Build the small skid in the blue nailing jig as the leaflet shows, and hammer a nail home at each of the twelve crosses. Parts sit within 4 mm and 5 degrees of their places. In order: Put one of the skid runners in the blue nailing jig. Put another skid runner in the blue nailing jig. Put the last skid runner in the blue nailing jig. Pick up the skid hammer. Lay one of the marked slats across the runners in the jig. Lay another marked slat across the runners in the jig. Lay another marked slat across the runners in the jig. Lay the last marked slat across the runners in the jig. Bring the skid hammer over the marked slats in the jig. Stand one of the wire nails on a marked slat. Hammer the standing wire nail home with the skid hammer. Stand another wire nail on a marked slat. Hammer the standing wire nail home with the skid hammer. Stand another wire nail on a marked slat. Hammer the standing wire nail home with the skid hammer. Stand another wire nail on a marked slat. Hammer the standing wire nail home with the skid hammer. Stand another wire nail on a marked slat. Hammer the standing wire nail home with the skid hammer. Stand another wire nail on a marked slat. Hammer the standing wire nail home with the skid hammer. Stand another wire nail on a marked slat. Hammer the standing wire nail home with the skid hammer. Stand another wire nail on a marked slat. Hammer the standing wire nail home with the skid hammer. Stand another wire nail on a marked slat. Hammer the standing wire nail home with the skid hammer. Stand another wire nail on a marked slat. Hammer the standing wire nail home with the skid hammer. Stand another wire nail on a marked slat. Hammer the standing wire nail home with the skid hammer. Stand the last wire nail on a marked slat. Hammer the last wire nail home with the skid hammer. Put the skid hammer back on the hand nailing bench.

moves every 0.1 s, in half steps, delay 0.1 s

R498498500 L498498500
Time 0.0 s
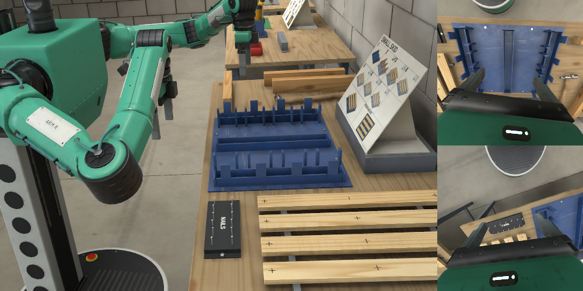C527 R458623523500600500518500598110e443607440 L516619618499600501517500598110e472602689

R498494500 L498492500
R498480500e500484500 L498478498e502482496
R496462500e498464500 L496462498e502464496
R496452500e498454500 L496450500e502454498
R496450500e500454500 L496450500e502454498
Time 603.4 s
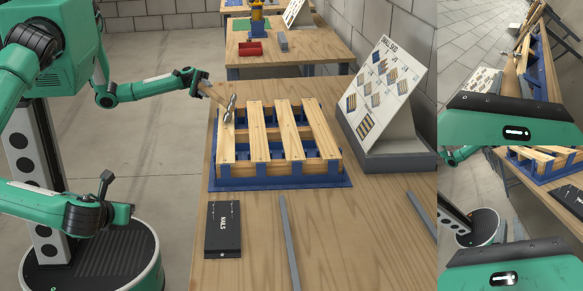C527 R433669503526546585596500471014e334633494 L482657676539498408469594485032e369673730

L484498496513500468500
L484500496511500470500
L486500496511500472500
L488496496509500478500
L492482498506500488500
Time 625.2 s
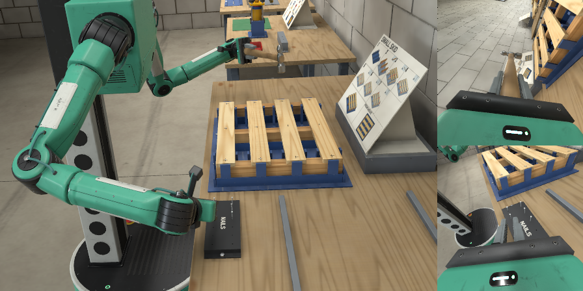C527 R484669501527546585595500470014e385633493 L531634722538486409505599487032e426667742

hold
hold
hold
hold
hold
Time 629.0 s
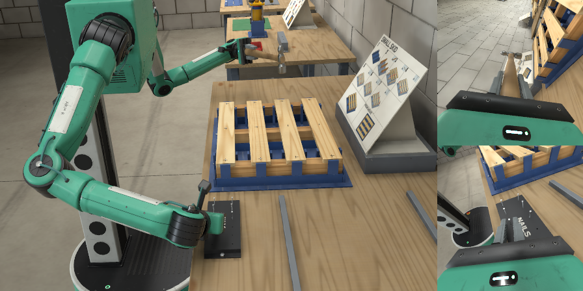C527 R488681505525546585596500472014e390637495 L532634722539487409505599488032e426667742

hold
hold
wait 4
R498500500
hold
hold
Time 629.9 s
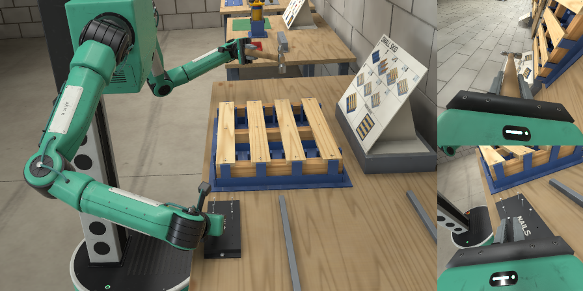C527 R488682504525546585596500472014e390638495 L532634722539486409505599488032e426667742

hold
R498498500500500498497
R498498500500500498496
hold
R500498502500500500497
hold
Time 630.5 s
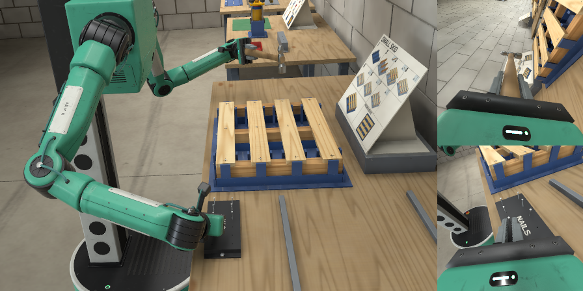C527 R488682504525545585596500472010e390638495 L532634722539486409505599488032e426667742

R498498500500500500497
hold
hold
hold
hold
R498498500500500500508
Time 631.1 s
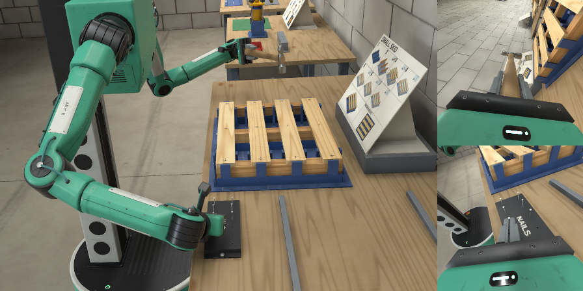C527 R488682505525545586596500472001e390638495 L532634722539486409505599488032e426667742

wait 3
R498498500500500500508
hold
hold
R498492500
R498486500
R498478500
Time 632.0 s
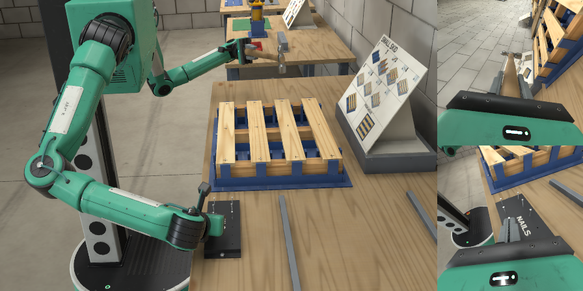C527 R488681505525545586596500472002e390638495 L532634722539487409505599488032e426667742

R500472502
R500454502
R500436504
R505416518 L496496504
R513408538 L496498506492498496500
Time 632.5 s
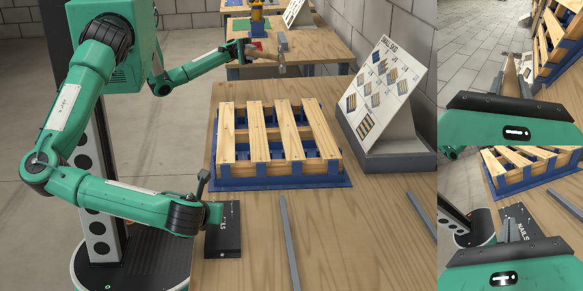C527 R488671505525546585596500472002e388634493 L532634722539487409505599488032e426667742

R522422563
R531446585502498498500
R535472599 L498496500
R538490603502498500500
R538498605500496500500
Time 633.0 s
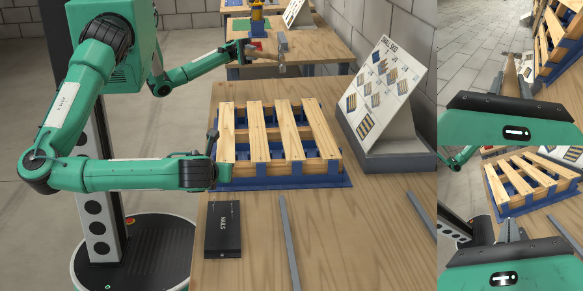C527 R495654523524545586596500473002e390633491 L531635722539485409506599487032e426667742

R540500605
R540500605500498498500
R538500605502498498500
R540500605500498498500
R540500605500498500500
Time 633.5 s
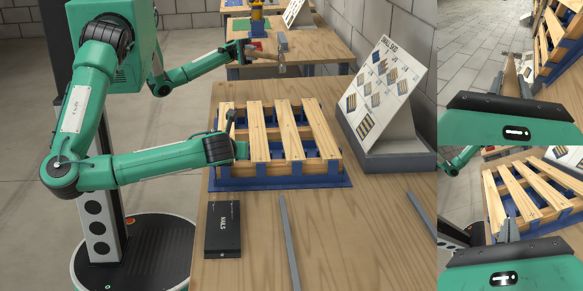C527 R506654551521545587597500476002e402638492 L531635722539485409506599487032e426667742

R540500605500496500500
R540500605
R540500605500498498500
R540500605500498498500
R540500605500496498500e578546559
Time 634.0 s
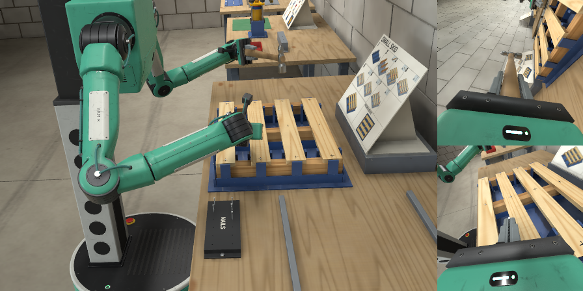C527 R517655580518545587598500479002e421647498 L531635722539485409506599487032e426667742

R540500607
R540500607500498500500
R540500605500498500500
R540500603500496498500
R540500603
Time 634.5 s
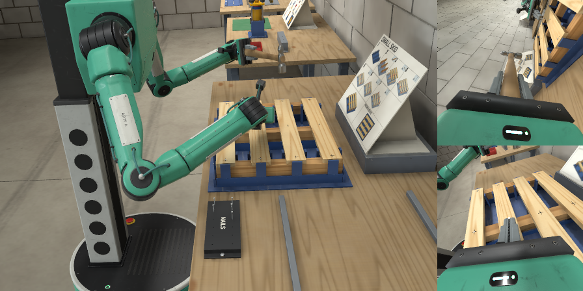C527 R528655608516545588598500482002e442657515 L531635723539485409506599487032e425667742

R540500605500498500500e571520582
R540502607500496500500e569516588
R540502605e567506586
R540500603500498498500e563500584
R538500603500498498500e561496586
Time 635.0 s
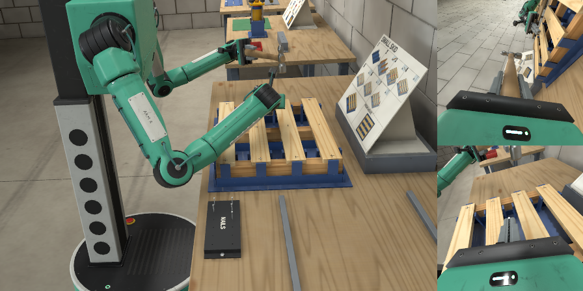C527 R539655637513545588599500486002e460661536 L531635723539485409506599486032e425667742

R538500603500496500500e557490586 L498496498496500498500
R540504601e553486586 L498506496500500500500
R537508595498498498500e547484582 L498520494504500502500
R529514575e532488569 L498524494504500502500
R520518553 L500520496504500500500
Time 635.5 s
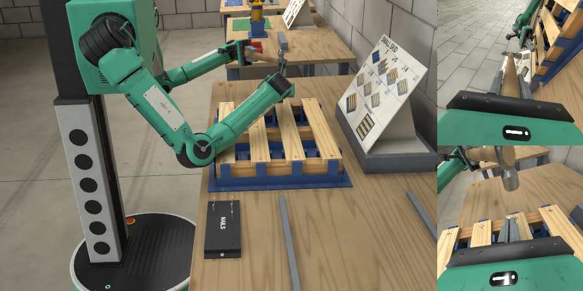C527 R550657665510545589599500489002e475659559 L532638722540490409504599491032e425666743

R509514526 L498508496
L498498496496500498500
R498498498
hold
hold
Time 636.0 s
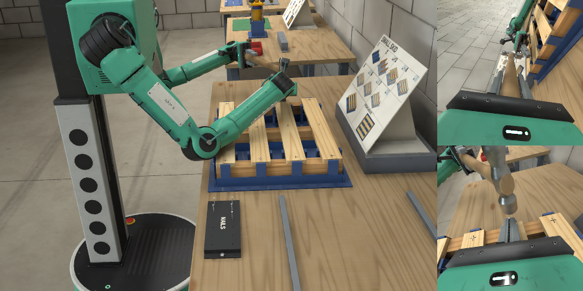C527 R553659672510545588599500489002e477658565 L532641722540495408502600495032e424666744

hold
L498494496
R500496496 L500494492
hold
R498498496
hold
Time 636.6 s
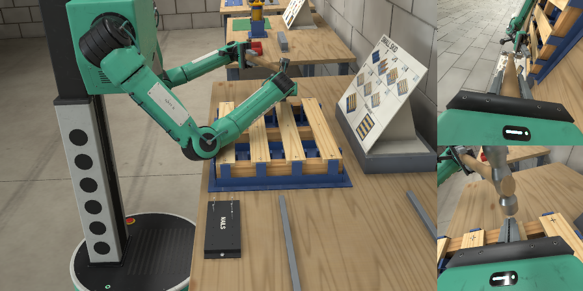C527 R553659672510545588599500489002e477657565 L532641721540495408502600495032e424666744

hold
R498506494 L492466502486500494500
R500514492498500500500 L486434506478500491500
R500516492 L482412511472500487500
R498514496 L482406513470500487500
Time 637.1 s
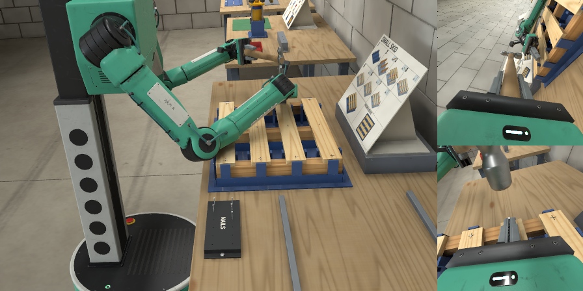C527 R553662671510546588599500489002e477658565 L531633723539485409505599486032e425667742

R498516498 L482412511470500487500
R498522498 L486430506476500491500
R498520498498500500508 L492458504486500494500
R498518498
hold
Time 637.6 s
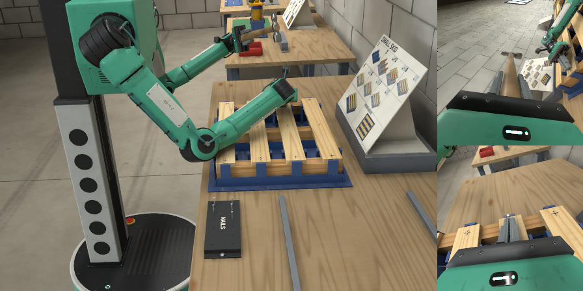C527 R553665671510546588599499489002e476658565 L528616725538467413512594469032e427668739

hold
R498506498
R498500498
R498498498 L498494498
hold
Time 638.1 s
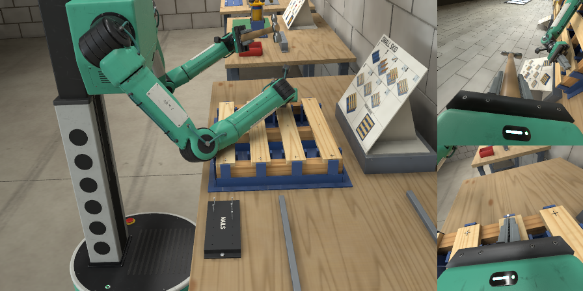C527 R553665671510546588599500489002e476658565 L528617725538468413512595470032e427668739

R498498498500500500500
hold
hold
R498494498498500500500
R498490498496500500500
R498490498494500500500
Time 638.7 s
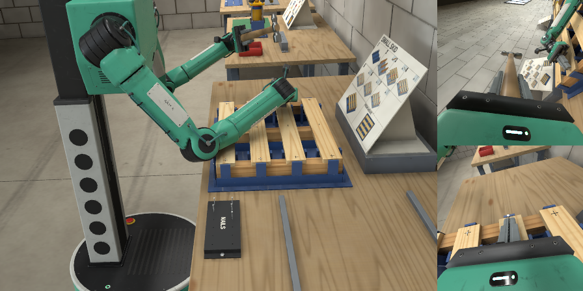C527 R553665671510547588599500489002e476658565 L528617725538468413512595470032e427668739

R498496498494500500500
R498504498494500500500
R498508498
R498506498
R498502498
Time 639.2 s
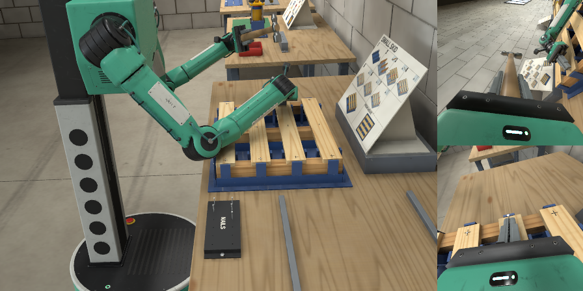C527 R553665671510551585599500489002e478657564 L528617725538468413512595470032e427668739

R498500498
R498498498
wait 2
L501488484494500496500
L507510472500500500500
L517642463539500517500
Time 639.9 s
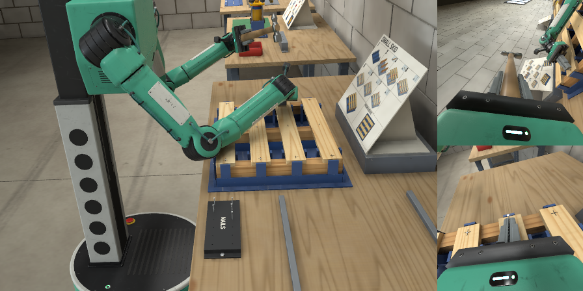C527 R553665671510551585599500489002e478657564 L528616724538467413512594470032e427669739

L515738471565500528500
L494552508512502506500
L475304539439502474500
L473298533437500470500
L484420511469500485500
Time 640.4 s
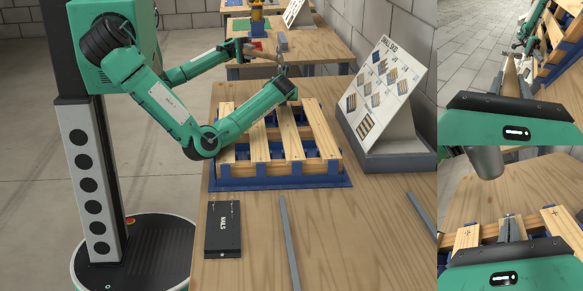C527 R553665671510551585599500489002e478657564 L529625723539479410507598480032e426667741

L496486502
hold
hold
L498492496494500498500
L500494494
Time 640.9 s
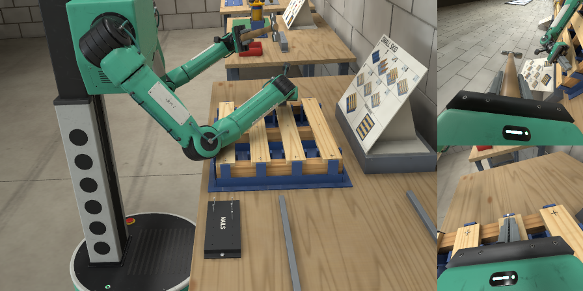C527 R553665671510551585599500489002e478657564 L527616725537467413513594469032e427669739

L504498492496500498500
L513582478522500507500
L525726459565500526500
L511668478547500520500
L485406521470500487500
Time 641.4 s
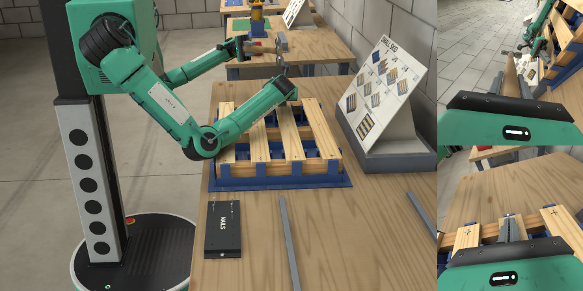C527 R553665671510551585599500489002e478657564 L531639720539491409503600492032e424667742

L477274537433500470500
L479356521451500478500
L492466504
hold
hold
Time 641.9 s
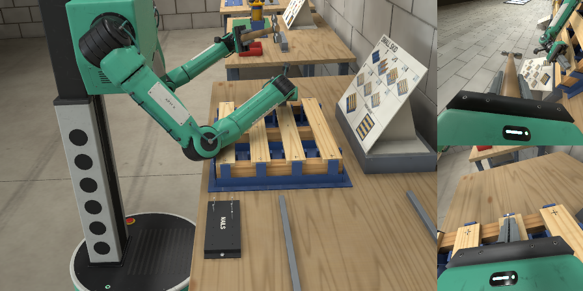C527 R553665671510551585599500489002e478657564 L528617725538468413512595470032e428669738

hold
L496494492
L497518484504500500500
L513648466541500517500e467484533
L521738461567500528500e458478548
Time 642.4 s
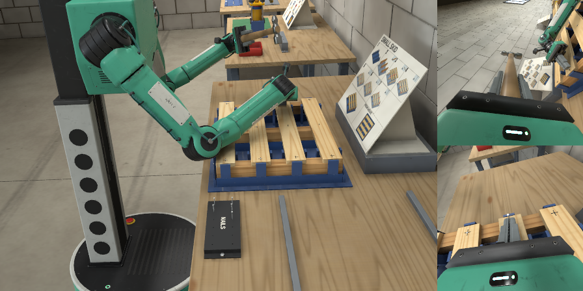C527 R553665671510551585599500489002e478657564 L528619723538470412512595473032e427669738

L500552496512500506500e492496510
L477302531439500474500e539518463
L475298529439500474500e543516462
L484420511470502487500e525512471
L496488502e511506484
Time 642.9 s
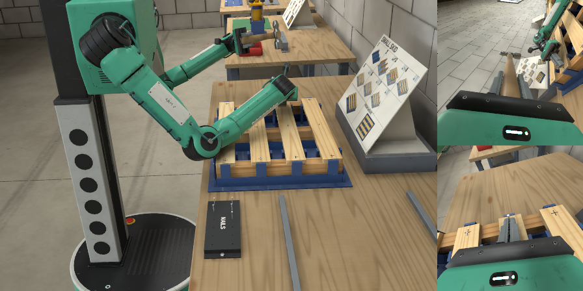C527 R553665671510551585599500489002e478657564 L528618724538471412511596473032e426668741

L498496500494500496500e508504490
Le506504492
Le506504492
Le508502492
Le508502492
Le508504492
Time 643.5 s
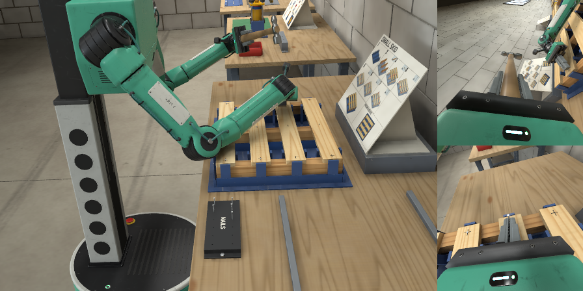C527 R553665671510551585599500489002e478657564 L528617724537468413512595471032e426668740

Le508504492
Le506504490
L494498494e504504490
L503582480520498507500e484498505
L525726459563498528500e467486529
L515666473547500520500e479490523
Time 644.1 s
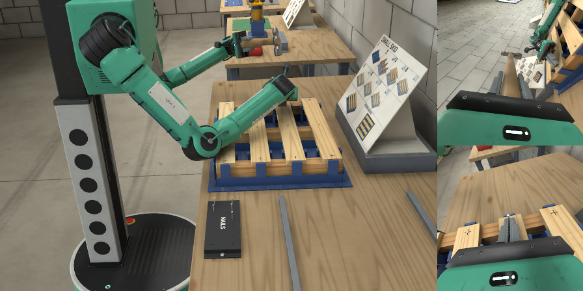C527 R553665671510551585599500489002e478657564 L529631721539483410507598484032e424668740

L486404514468500487500e519510477
L473280531435500472500e541518459
L477356519453500478500e533516465
L490466504e515512477
Le510506488
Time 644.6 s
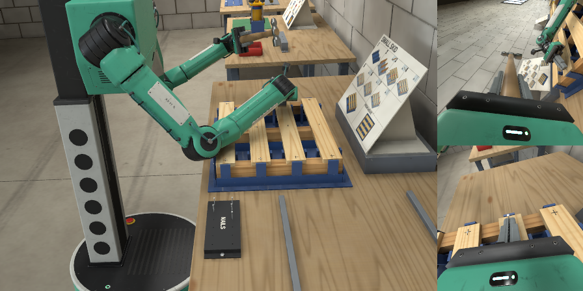C527 R553665671510551585599500489002e478657564 L527618723538469413512595472031e425668740

L500496498494500496500e510502490
L498494496e510502492
Le508502492
Le508504492
Le508504492
Le508504492
Le508502492
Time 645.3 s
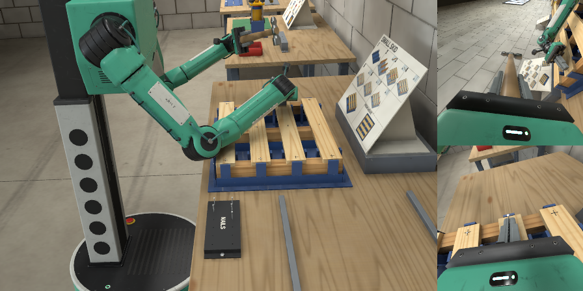C527 R553665671510551585599500489002e478657564 L527618723538469413512595471032e426668739

L498490492e510504490
L501512484502500500500e504502494
L515642469539500517500e477490519
L519736469565500530500e463482535
L498552498512500508500e492498506
L477302529439500472500e539518463
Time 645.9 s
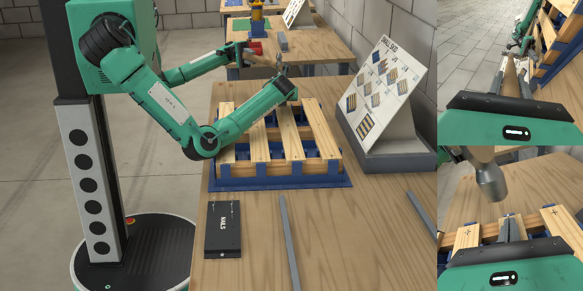C527 R553665671510551585599500489002e478657564 L530646718539499408500600499032e421666744

L475296527441500470500e543518462
L486420510470500487500e525512471
Le512506486
L498496500e510504492
Le508504492
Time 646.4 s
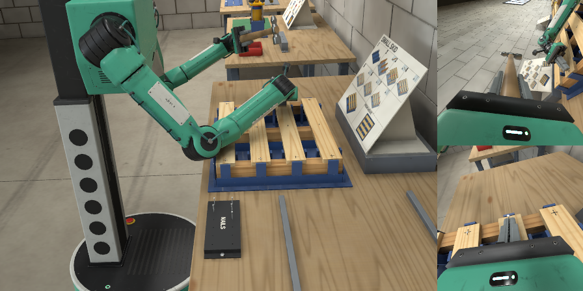C527 R553665671510551585599500489002e478657564 L527617723538468413512595471032e426668739

Le508502492
Le508502492
Le508502492
L498494498e510502492
L498494496e508502492
L496496494e506504492
L505580482520500507500e486498506
L523726461563500526500e467484531
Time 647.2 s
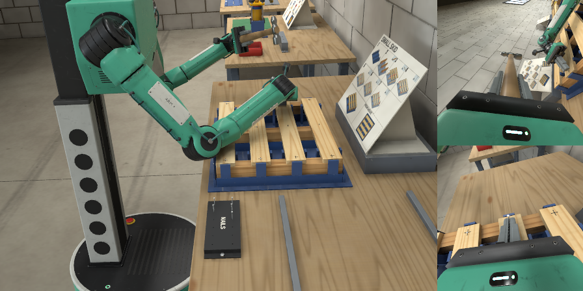C527 R553665671510551585599500489002e478657564 L527618723538469413512595471032e425668739

L513666474545500520500e477488523
L486402514468500487500e519512477
L475276531433500470500e544520456
L477356521453500478500e535516463
L490466504e515512475
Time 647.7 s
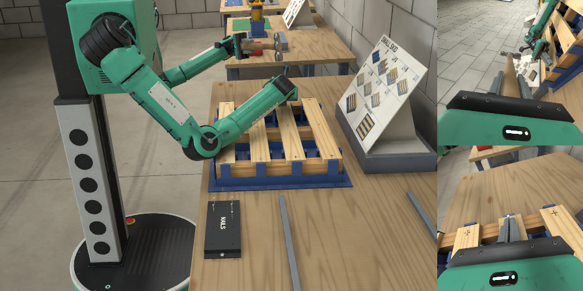C527 R553665671510551585599500489002e478657564 L527621722538475411510597477032e425667741

L498494500492500496500e510506488
Le508502492
Le508502492
Le508504492
Le508504492
Le508504492
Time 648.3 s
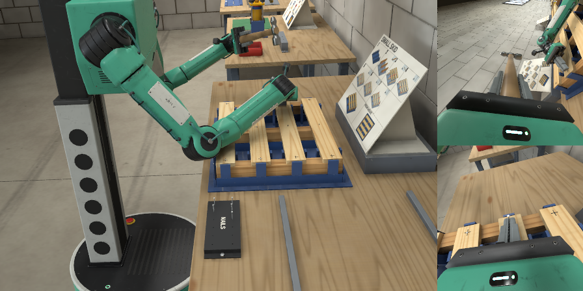C527 R553665671510551585599500489002e478657564 L527618723537469413512595471032e425668739

L496494496e508502490
L507576482518498507500e488496506
L525724461561498526500e467484531
L515666475545500520500e479490523
L485402515470500487500e521510477
L473276529433500470500e544520456
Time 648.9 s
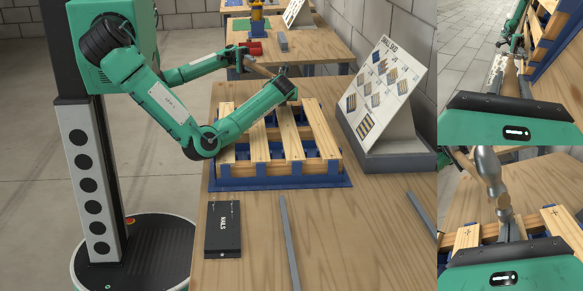C527 R553665671510551585599500489002e478657564 L530647718540499408500600499032e420666743

L477356519451502476500e535516463
L492466504e517512475
L498494502e510506486
Le508504490
Le508504490
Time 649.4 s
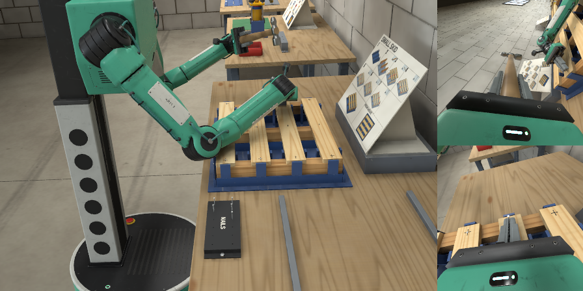C527 R553665671510551585599500489002e478657564 L526618723537469413512595471032e425669739

Le508504490
L496494496e506504492
Le504504492
L505576482518498507500e486498506
L525724461563498528500e467484531
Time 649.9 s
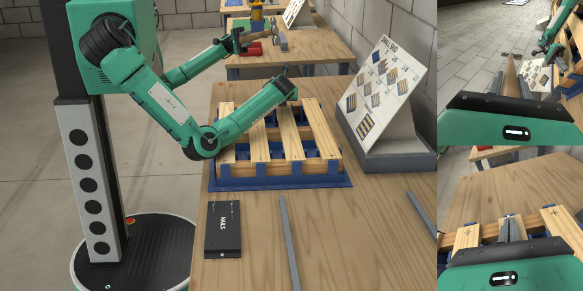C527 R553665671510551585599500489002e478657564 L526619722538470412512595473032e425669739

L515668475547500522500e479488523
L486404514470500487500e519510477
L473276529433500470500e543520458
L475358519453502478500e533516465
L490468504e515510475
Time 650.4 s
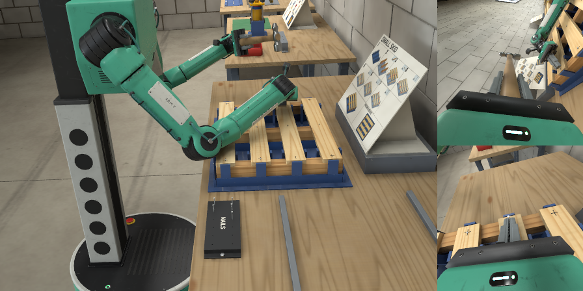C527 R553665671510551585599500489002e478657564 L526619722538471412512596474032e424668740

L498496500492500496500e508506488
Le508504490
Le508504490
Le508502492
Le506502492
L496494496e506504490
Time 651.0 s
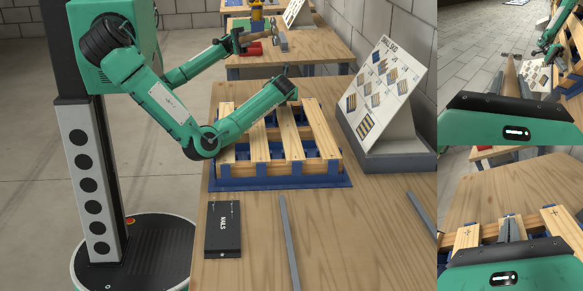C527 R553665671510551585599500489002e478657564 L526618722537469413512595471032e425669738

L505576484518498507500e488498506
L527724463561498528500e469484533
L517666475545500520500e481488525
L484404513469500485500e519510477
L469276529435500470500e540520455
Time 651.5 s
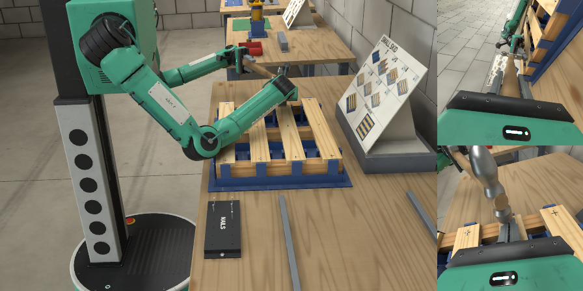C527 R553665671510551585599500489002e478657564 L529644718539496408501600496032e420667743

L475356519453500478500e533516463
L490466504e515512475
L498496502490500496500e510506486
L498496498e510504490
Le510504492
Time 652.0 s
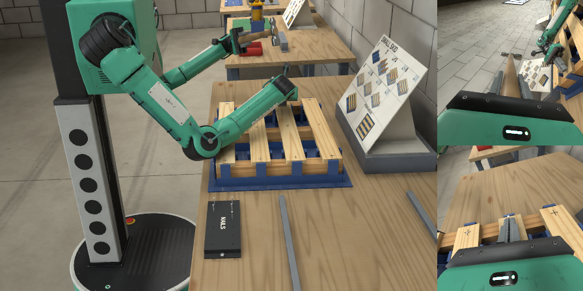C527 R553665671510551585599500489002e478657564 L525618722538469413513595471032e424669738

Le508502492
Le508502492
R498498498500500500514 L500496496496500498500e510502494
R498498498500500500512 L502498494498500498500e510500498
L502500492500500498500e510500500
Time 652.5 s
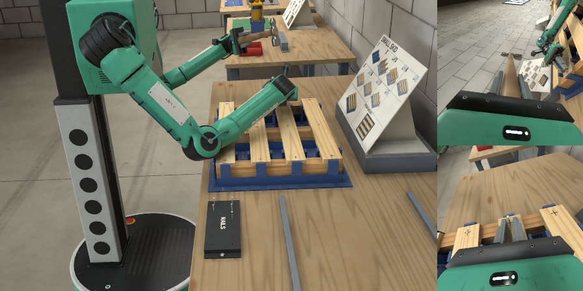C527 R553665671510551585599500489016e478657564 L526618722538469413512595472032e424669738

L502500492500500500500e508500498
R496492486 L504500492500500500500e510500498
R493480462 L504500492500500500500e510500498
R488472434 L502500490500500500500e508500500
R481472413 L502498490500500500500e508500500
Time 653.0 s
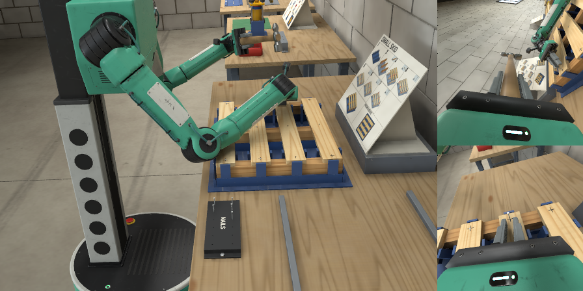C527 R553663665510551585599500488014e478657561 L527620720538475411510597477032e425668740

R475480403502502500500 L502498492500500500500e510500498
R468490399 L504500492500500500500e510500498
R464496399502502500500 L508582492522498509500e490492514
R462498397502502500500 L516730491565498528500e467478539
R464498399502502500500e443502428 L506674498547500520500e477484527
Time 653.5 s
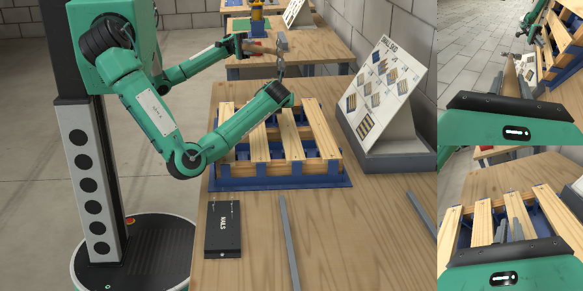C527 R545659639512550586599500486014e468659541 L529635718540495408502600495032e424666743

R464500399502502500500e442498430 L492412500470500487500e521512475
R466500397502502502500e442494430 L496380500474500489500e524506489
R464498395502504500500e442488432 L504594498539500515500e493482532
R464498399e440486434 L504644500545500520500e483484529
R465498401500502500500 L494414504476500491500e519508485
